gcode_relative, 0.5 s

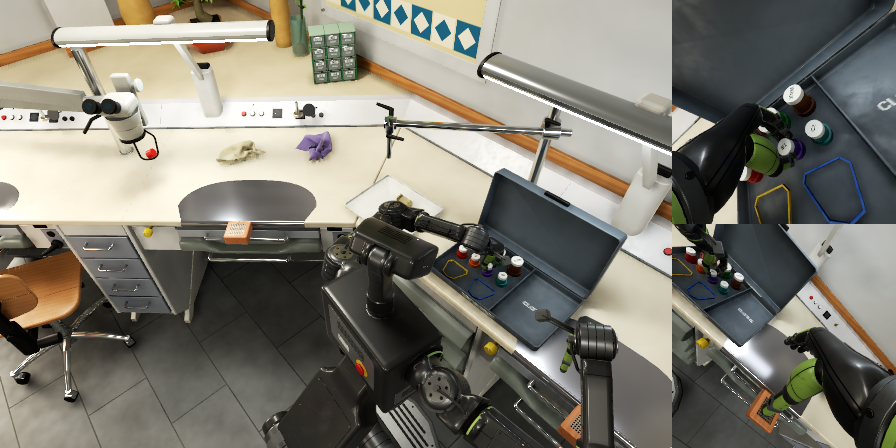R 354 -312 246, -1 0 -100, 95 33 0, 96, tips 15 -12 123, 21 106 124, 4 106 125, -13 107 122, -28 104 102. L 523 73 46, -1 0 -100, -99 -13 1, 22, tips 15 -27 124, 24 -62 125, 6 -65 126, -10 -43 56, -22 -42 51. Base. Camera -346 -494 1235, 33 62 -71, 85 -53 -6

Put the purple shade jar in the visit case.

T2 G91 G1 X0.0 Y0.0 Z0.0 A0.0 B0.0 C0.0 S37.6
T2 M100 (thumb) -0.1 6.4 0.0
T2 M100 (index) 0.1 -10.7 -0.1
T2 M100 (middle) 0.0 -7.3 0.1
T2 M100 (ring) 0.3 3.0 8.2
T2 M100 (little) 0.5 2.3 6.9
